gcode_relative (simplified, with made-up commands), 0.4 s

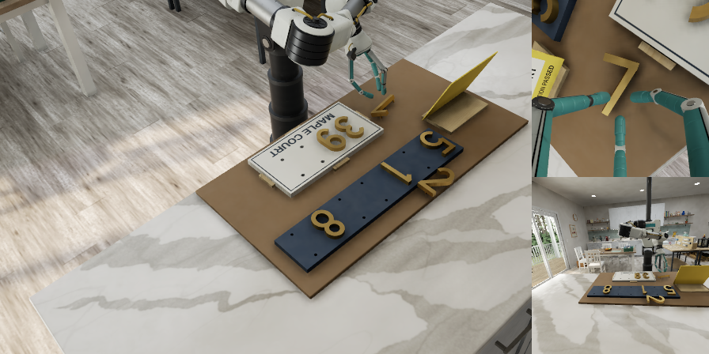R 344 80 68, 41 12 -91, -91 -3 -41, 32, tips 0 -22 199, 19 11 199, -20 11 199. Base. Camera 1265 -1029 1177, -57 40 -71, 65 75 -10

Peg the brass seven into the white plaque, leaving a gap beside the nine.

G91 G1 X7.8 Y1.1 Z-14.9 A0.0 B0.1 C-0.5 S32.0
